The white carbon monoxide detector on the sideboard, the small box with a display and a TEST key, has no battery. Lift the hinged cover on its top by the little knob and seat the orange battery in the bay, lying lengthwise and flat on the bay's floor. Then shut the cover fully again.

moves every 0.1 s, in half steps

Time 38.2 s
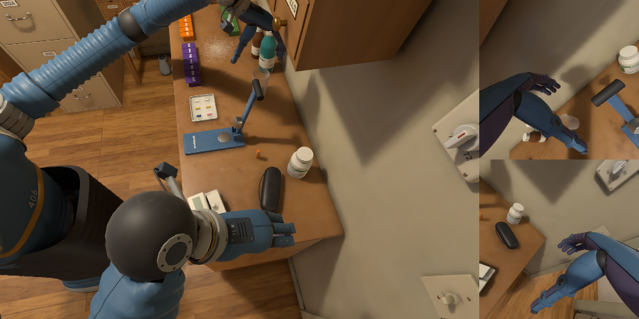C562 R504621267500600500598500517116t515473639i523611642m506611642r489611637e441633166 L517626396500600500402500482116t515527639i523389642m506389642r490388637e410640454

R497496500 L497496500
hold
Rr500488501
Rr499450491 L497498503
R497496503i501500500r500429464
Rr502442437
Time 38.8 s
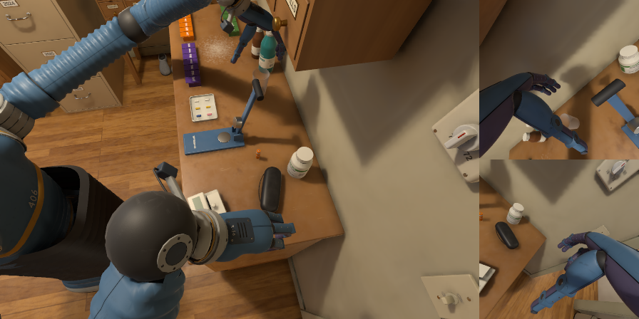C562 R504621268500600500598500517116t515473639i524611642m506611642r489544611e441633166 L517626396500600500402500482116t515527639i523389642m506389642r490388637e410640454

Rr502475448 L497496500
hold
Rr501500493
hold
R499500517t500503501i500496500m500496500 L494494497t500497501i500504500m500504500r500504500
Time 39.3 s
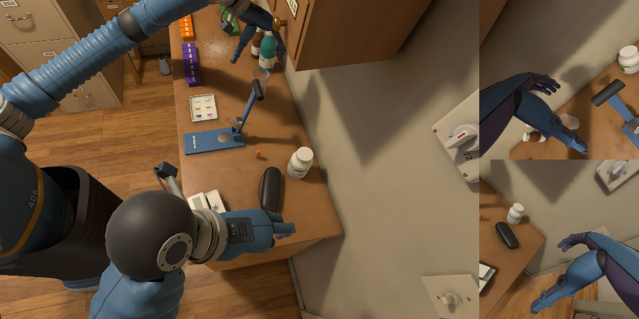C562 R504621268500600500598500517116t515473639i524611642m506611642r491531571e441633166 L517626396500600500402500482116t515527639i523389642m506389642r490388637e410640454

R504506543500500497500t500506502i500493500m500493500 L490492493t500494502i500507500m500507500r500507500
R510514573500500494500t500509502i500491500m500490500 L483490488t500491502i500510500m500510500r500510500
R515520595502500493500t500511502i500490500m500490500 L479488484t500490501i500510500m500510500r500510500
R516524605502500490500t500510503i500490500m500490500 L478486482500498497500t500492503i500510500m500510500r500510500
R516528605502500490500t500510502i500490500m500490500 L478486479t500492501i500510500m500510500r500510500
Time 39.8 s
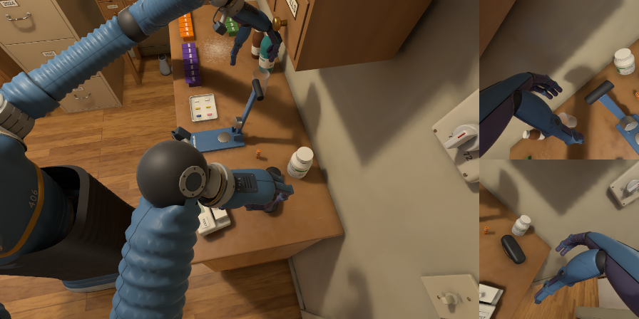C562 R509627290505600501598495517092t515487643i524594642m506595642r492531571e449633179 L513624392501600500402501481094t515514643i523405642m506405642r490405637e410639454

R514530604502500490500t500511500i500490500m500490500 L477486478t500489500i500510500m500510500r500510500
R514532604503500489500t500510498i500490500m500489500 L477486478t500493498i500510500m500511500r500510500
R514534604502500487500i500490500m500489500 L478486476t499497499i500510500m500511500r500510500
R514538601502500487500t500502497i500490500m500489500 L478486476499498499500t500497497i500511500m500511500r500511500
R514542598503500489500t500504499i500489500m500490500 L478486476t500493500i500511500m500510500r500511500
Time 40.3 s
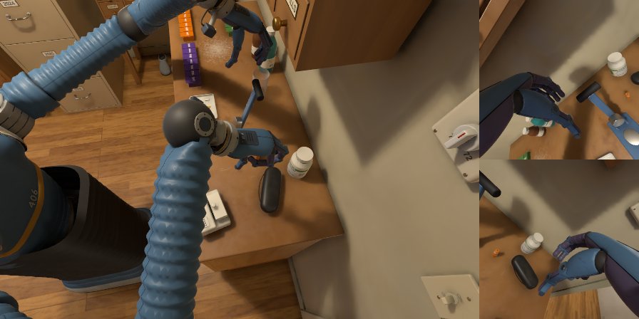C562 R514637317515599502597485517065t515498642i524578642m506577642r492531571e459634198 L508621386502600499402502480067t515505642i523423642m506423642r490422637e411638454

R515546595503500489500t500506501i500489500m500490500 L478486476t500491501i500511500m500510500r500511500
R513552594503500489500t500509501i500489500m500490500 L478486474t500490502i500510500m500510500r500510500
R513556591503500489500t500511501i500495500m500495500 L478486474501500499500t500489501i500505500m500505500r500505500
R512566584503498489500t500511501i500495500m500495500 L480488475500498497500t500489501i500505500m500505500r500505500
R511574574503498489500t500511501 L480488475t500489501i500503500r500503500e505492493
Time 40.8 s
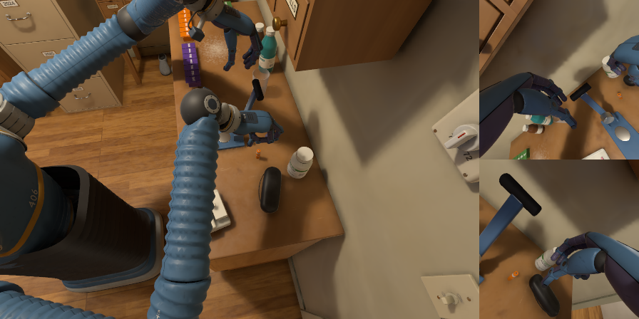C562 R519653342524597504595476517037t515513644i524565642m506565642r492531571e465640215 L503619380503600499402503480038t515488644i523436642m506435642r490435637e411637453

R508574558502500490500t500504500i500497499m500498499r500500499e514546544 L481488477t500499500i500501500m500501500e500488497
R504568540502500493500t500514501i499492498m500492497r500501497 L482488478t500491501i499506498m500503499e496480501
R502560520502500496500t500502500i499500500m500499500r499500500 L487496482t500499500i500501500m500501500e496488501
R501538507502500496500t500503500i500501500m500500501r500500501 L491490487t500496500i500499501e496486501
R499518501t500497499i501504501m500504501 L493492490500498500500t500494500i500501500m500501500e496490501
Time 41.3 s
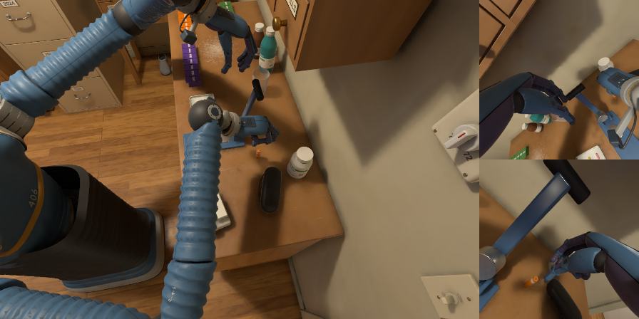C562 R521668350529596505594471517026t515521645i523562642m506562642r491532570e467648222 L500617376503600499402503479029t515482645i523437642m506437642r490436637e410632453

R496506498m500502501 Lt501485501i499507498m500503499
R497508497 L499502499500500500500t500501500i500499500m500499500
R501498499
Li501495501
L496494496
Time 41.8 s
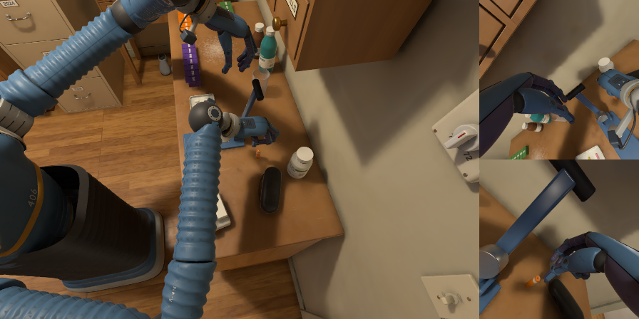C562 R521670350529596505594471517027t515521644i524563642m506564642r491532570e467649222 L500618376503600499402503479029t515480645i523437642m506437642r490436637e409631453

hold
hold
hold
R497494497 L499496496
R496492496 L496494496
hold
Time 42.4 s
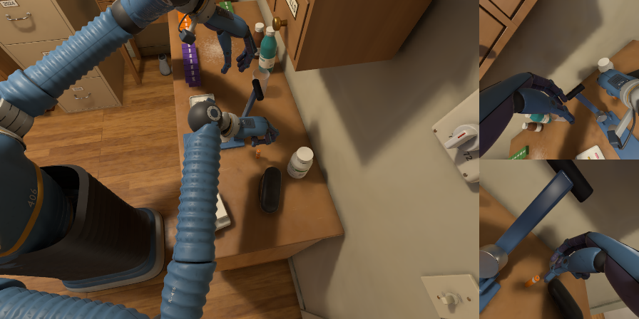C562 R521669350529596505594471517027t515521644i524563642m506564642r491532570e467649222 L499617376503600499402503479029t515481645i523437642m506437642r490436637e409631453

L496494496
hold
hold
R499514499
R500530500
R500542500
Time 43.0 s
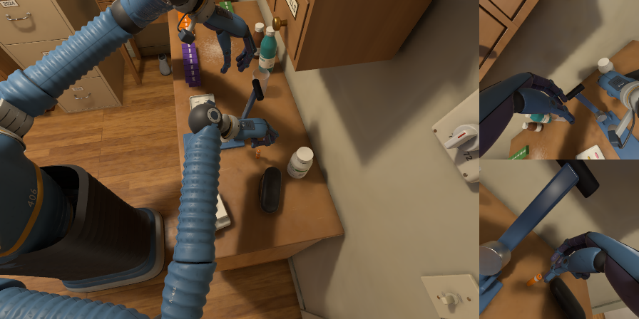C562 R521671350529596505594471517027t515521644i524563642m506564642r491532570e467650221 L499617376503600499402503479029t515481645i523437642m506437642r490436637e409630453

R500544497
R497540497
R497532497
R499524499
R499518499
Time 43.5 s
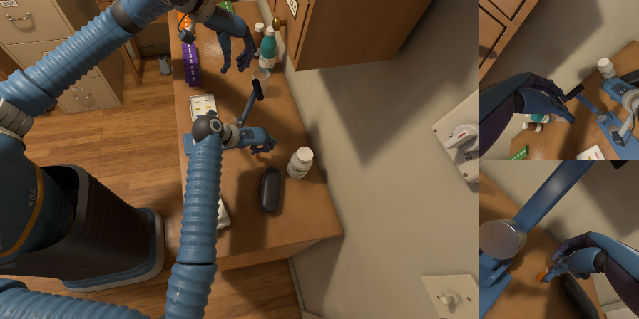C562 R521683350529596505594471517027t515521644i524563642m506564642r491532570e467656221 L499617376503600499402503479029t515481645i523437642m506437642r490436637e409630453

R499508499
R497502497
hold
hold
hold
Rt500504500i500497500m500496500
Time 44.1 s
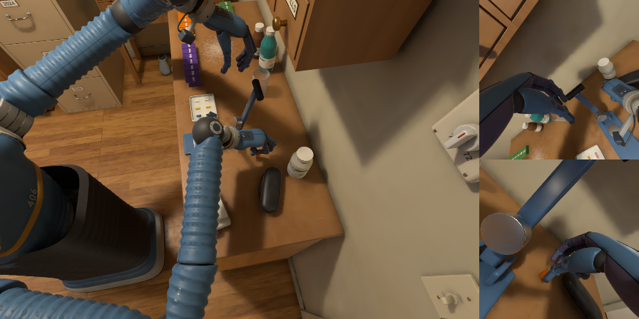C562 R521685350529596505594471517027t515521644i524563642m506564642r491532570e467656221 L499617376503600499402503479029t515481645i523437642m506437642r490436637e409630453

Rt500505500i500495500m500494500
Rt500505500i500495500m500494500
Rt500505500i500495500m500494500
Rt500505500i500495500m500494500
Ri500495500m500494499
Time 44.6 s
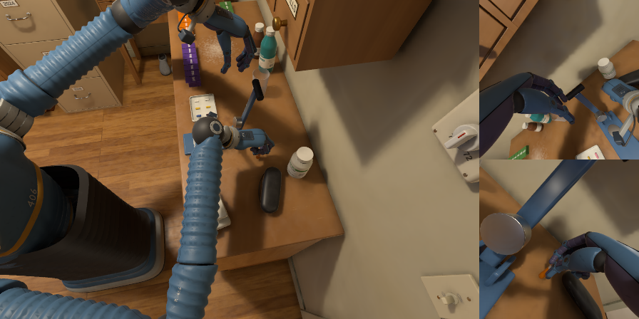C562 R521685350529596505594471517011t515528644i524555642m506554643r491532570e467656221 L499617376503600499402503479029t515481645i523437642m506437642r490436637e409630453

Rt500504499i500495500m500494499
Rt500499500i499494500m500500499
Rt500502500i499499499m500499499
Rt500507500i499498498m500496498r500500498
Rt500510500i499498498r500500496
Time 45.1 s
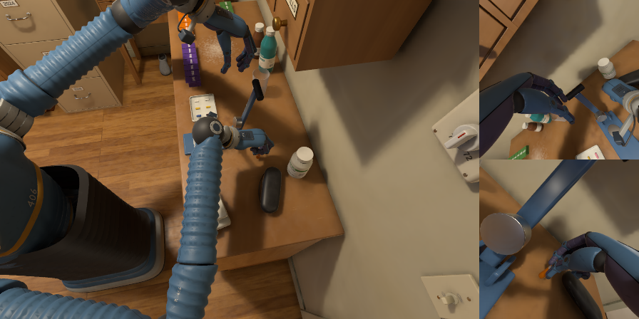C562 R521685350529596505594471517008t515529644i524552642m506552642r491532570e467656221 L499617376503600499402503479029t515481645i523437642m506437642r490436637e409630453

hold
Ri499496499m500495498r500500496
Rr500501496
hold
Rr500501497
Rr500501497
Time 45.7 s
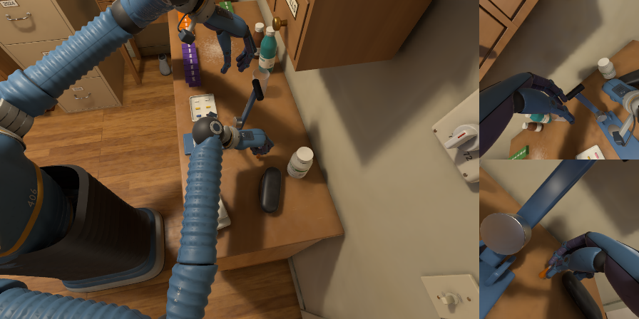C562 R521685350529596505594471517007t515530644i524552642m506552642r491533563e467656221 L499617376503600499402503479029t515481645i523437642m506437642r490436637e409630453

R499492496 L497496494
R495472486r500501497 L494502473
R487450471503500500500e498492480 L487508447500498497500
R477440442507498499500i499496498r499502498 L481514420500496494500e524496473
R468442418513494499500 L477520404500494494500e515470472
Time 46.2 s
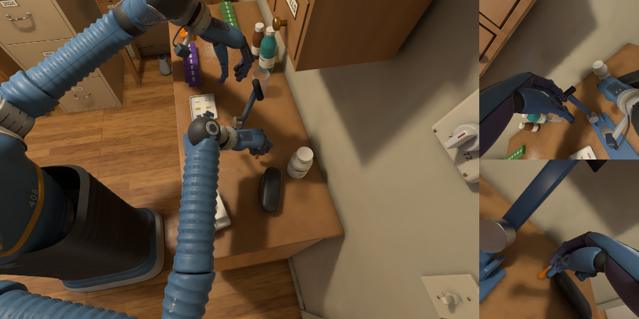C562 R518678344529596507594470517007t515530644i524552642m506552642r491535558e466655214 L497620366505600499403505478029t515481645i523437642m506437642r490436637e413631450

R464440400521492497500 L476518397500494494500e518466467
R457454395526490498500t501510499i499495498 L474526398500494494500e526482463
R460464395528488498500t501511499m500494497 L477530401499494493500e523472460
R462468394530486500500t501512499 L478532406499494493500e521474461
R460472392531486498500i499494498 L477536407499494493500e532488452
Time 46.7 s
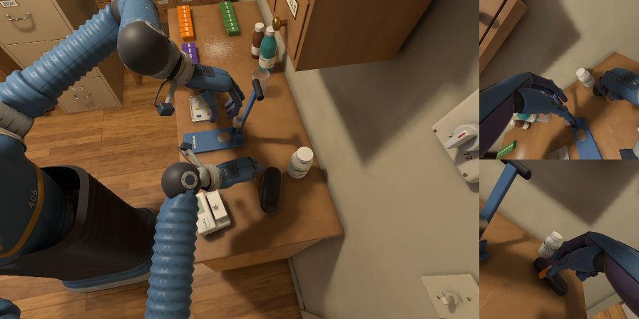C562 R509666321530591528592464518007t515530644i524552642m506552642r490536558e453659179 L492626343511599500404510472029t515481645i523437642m506437642r490436637e417621440

R459476391531486498500 L477540407499492493500e530482447
R459478391531486498500 L477540410499492493500e525470447
R458482392531486498500 L475544411499494493500e529480443
R459484394530486497500 L476550416499494493500e526478443
R459488396528486498500 L478560423497494494500e522476444
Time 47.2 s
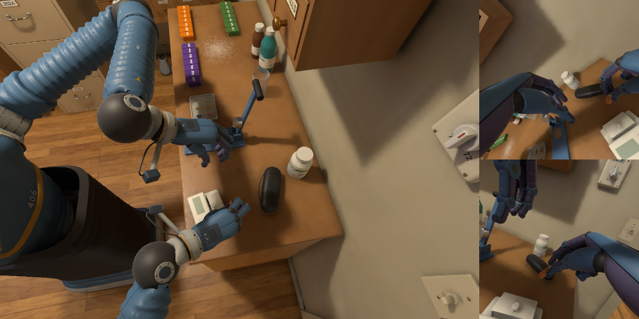C562 R498660291527577558588456518006t515530644i525552642m506552642r490536558e424665144 L486640315518598500408517466029t515481645i523437642m506437642r490436637e424614426

R464492411524490500500 L481568433499494496500e529500446
R472494428518492499500 L483570440500494494500e536520445
R481498450510494499500t501509500i498495498 L489570456499496496500e533530456
R487500466506496500500t501511500 L493562474499498496500e524530473
R491500484t501507500i499496498m500495498 L493546490e516526485
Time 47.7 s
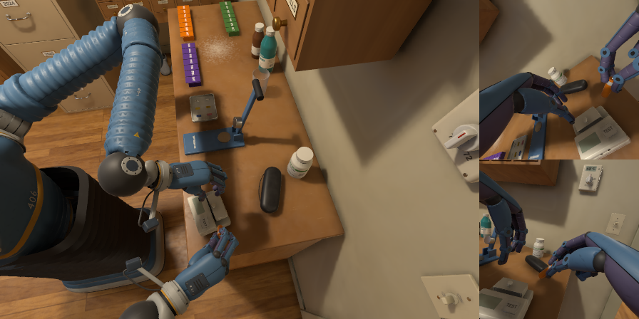C562 R491659274524568570586452517007t515530644i524552642m506551642r490536558e401664129 L483658301522598500410521462029t515481645i523437642m506437642r490436637e430616415

R495500494 L494532497499498499500
L497514500
Rt500508500 L497506500
R499498501
hold
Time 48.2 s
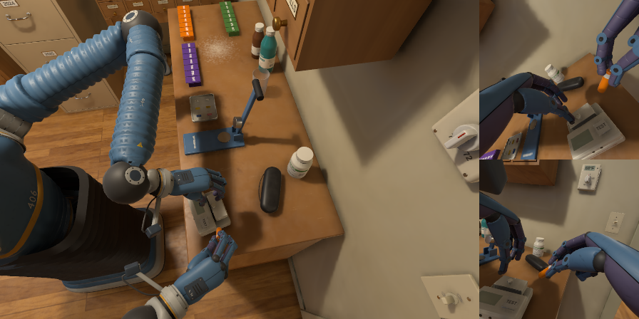C562 R490659273523567570586452517007t516530644i524552642m507551642r490536558e399664128 L483664300523597500410521461029t515481645i523437642m506437642r490436637e432619414

hold
hold
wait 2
R497496506 L497496506
R495496507
L497496506
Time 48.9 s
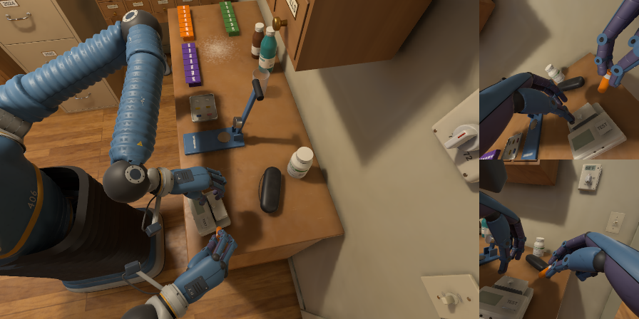C562 R490659273523567570586452517007t515530644i524552642m507551642r490536558e400664128 L483663301523597500410521461029t515481645i523437642m506437642r490436637e431619415

hold
hold
L499500501
L499514501
L500530500
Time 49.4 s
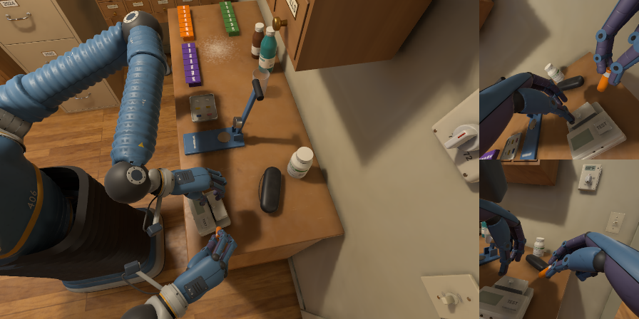C562 R490659273523567570586452517007t515530644i524552642m507551642r490536558e400664128 L483666301523597500410521461029t515481645i523437642m506437642r490436637e431620415

L501540501e509520495
L501544501
L501540501
Ri499497499 L500536500
L500524503
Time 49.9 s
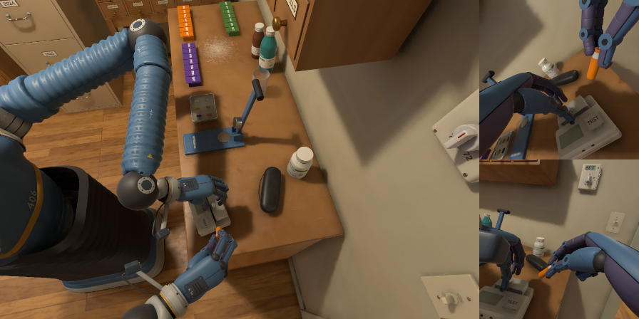C562 R490660273523567570586453517007t516530644i524552642m507551642r490536558e399664128 L484677301523597500410521461029t515481645i523437642m506437642r490436637e433626415

L499516501
L499508501
L499502501
hold
L497498503
hold
Rt501509500
Rm499495497
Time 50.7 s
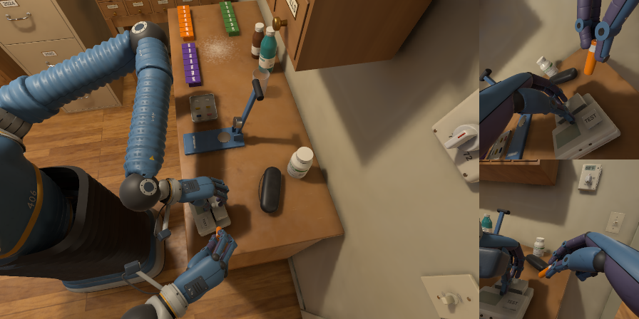C562 R490659273523567570586453517007t516530645i524552642m507551642r490536558e399664128 L484679301523597500410521461029t515481645i523437642m506437642r490436637e434628415

Lt500497499i500503500m500503500r500503500
Ri499496498 Lt500496499i500505500m500505500r500505500
Rt500508499m500496498 L499498501t500495500m500505500r500505500
Lt499495500i500505500m500505500r500505500
Ri499497499 Lt499495500i500505500m500505500r500505500
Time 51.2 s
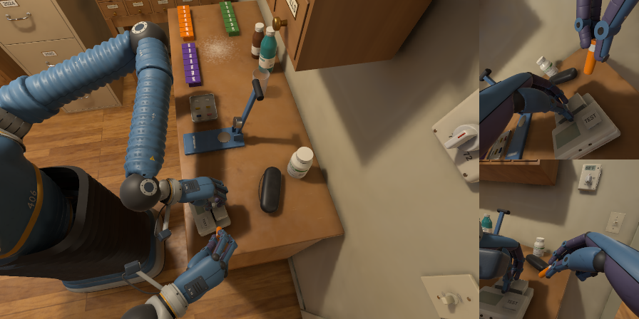C562 R490659273523567570586453517007t516530644i524552642m506551642r490536558e399664128 L484679301523597500410521461018t515475644i523442642m506443642r490442637e434628415

Lt500495500i500505500m500505500r500505500
Lt501500500i500505500m500505500r500505500
Lt500501500i500502500m500505500r500505500
Lt500499500m500500499r500505500
Lt500494500i499503499m500500499
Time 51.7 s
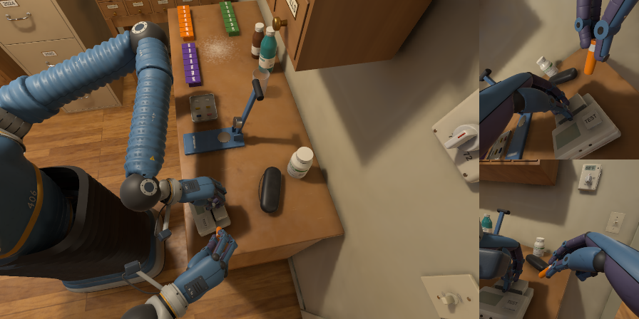C562 R490659273523567570586453517007t516530644i524553642m506551642r490536558e399664128 L484679301523597500410521461011t515474644i523447643m506448642r490450638e434628415

Lt501489500i499505498m500501499r500502500
Lt501490500
Li499505498m500503499r500501500
Li499506498
Lt500491500
hold
Lt501490500
L499496501501500501500
L500494503497500508500
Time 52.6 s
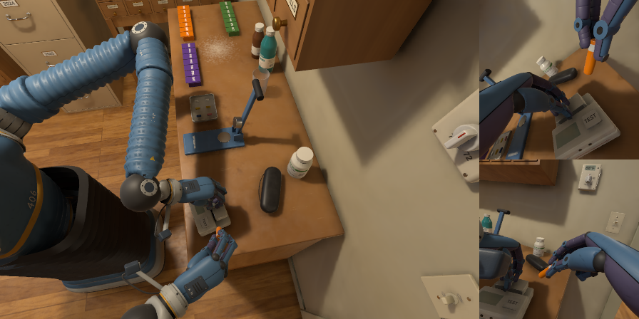C562 R490659273523567570586452517007t516530644i524553642m506551642r490536558e399664128 L484679301521598500410520461008t515471645i524448643m506448642r490453638e434628414

L504490504492500518500t501490499i498506497
L508488506489500526500m500503498e502516509
L510488507487500531500e501520510
L510486507485500533500t501488500e502526509
L512486508485500533500i499507498e504526504
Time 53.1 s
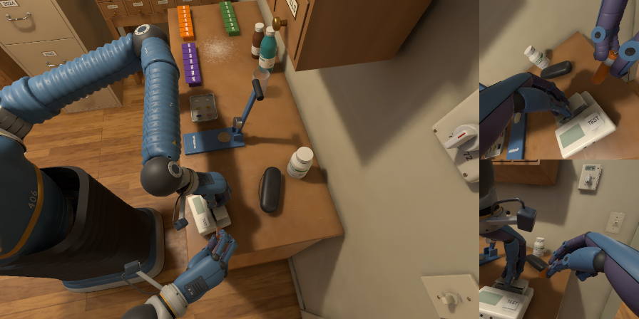C562 R490659273523567570586452517007t516530644i524553642m506551642r490536558e400664128 L485677301498600491409495460008t515470644i523447642m506448642r490453637e434632417

L512490508485500533500m500504499
L512490508486500532500i499508497
L512492508486500532500
L512492508485500533500
L514494509485500533500
